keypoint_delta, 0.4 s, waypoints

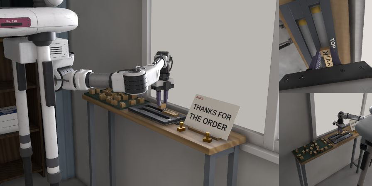R 113 499 1730, 0 100 0, 80 0 59, 31. Base. Camera 564, 0 25 97, 100 0 0

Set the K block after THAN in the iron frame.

R502504497525500517476500482 B500500500
